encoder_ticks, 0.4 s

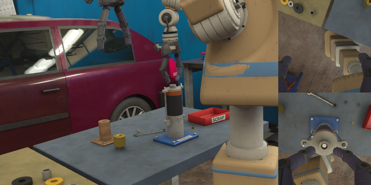R joints 125 29 -114 126 -68 20 -61, 312 -211 250, -1 0 -100, -40 -92 1, 34, tips 0 -26 146, 0 24 147. L joints 159 28 -123 115 -71 55 -102, 301 240 426, 0 0 -100, 0 -100 0, 126, tips 0 75 146, 0 -74 147. Torso joints 560. Base. Camera -158 1050 470, 43 -88 -19, -90 -43 -7
3465,2381,756,3487,1275,2279,1350,34,0,-26,146,0,24,147,3857,2369,653,3353,1237,2669,888,126,0,75,146,0,-74,147,560,0,0,2048

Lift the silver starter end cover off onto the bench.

3453,2381,753,3488,1279,2265,1351,34,0,-26,145,0,25,147,3857,2369,653,3353,1237,2670,888,126,0,75,146,0,-74,147,560,0,0,2048
